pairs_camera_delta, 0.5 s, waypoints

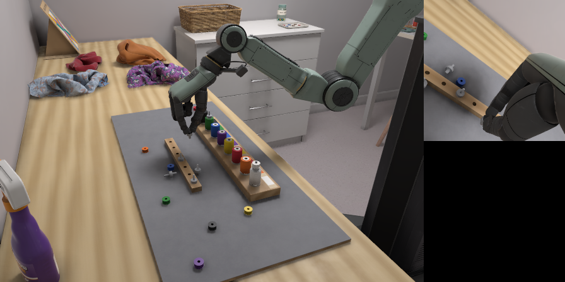R -63 -38 949, -2 88 48, -93 15 -32, 0, tips 19 47 148, 22 65 150, 8 52 81, -13 49 72. Camera 512, 0 -88 -48

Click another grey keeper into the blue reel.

position x=+68 y=-46 z=+29 rotation rx=+0.1 ry=+0.1 rz=-0.4 grip=+1 thumb thumb_x=+1 thumb_y=+9 thumb_z=-3 index index_x=+2 index_y=-10 index_z=-3 middle middle_x=+0 middle_y=+1 middle_z=-4 ring ring_x=+0 ring_y=+1 ring_z=-3
